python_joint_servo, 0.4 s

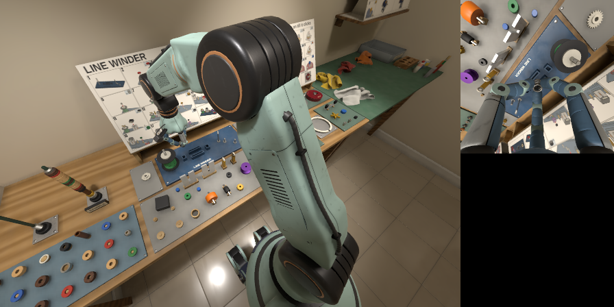R joints -13 24 88 -2 60 4, 506 113 171, -1 0 -100, 98 17 -1, 12, tips 0 -14 146, 13 7 146, -11 7 147. Torso joints 246. Base. Camera 37 171 669, 50 -32 -80, -53 -85 0
arm.servo_j([-0.220, 0.419, 1.531, -0.043, 1.046, 0.066])
arm.gripper.move(0.012)
arm.move_thumb(0.000, -0.014, 0.146)
arm.move_index(0.013, 0.007, 0.146)
arm.move_middle(-0.011, 0.007, 0.147)
torso.move(0.246)
base.move(0.000, 0.000, 0.000)

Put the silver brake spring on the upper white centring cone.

arm.servo_j([-0.321, 0.579, 1.273, -0.053, 1.142, 0.165])
arm.gripper.move(0.000)
arm.move_thumb(0.000, -0.005, 0.143)
arm.move_index(0.002, 0.001, 0.141)
arm.move_middle(0.000, 0.000, 0.140)
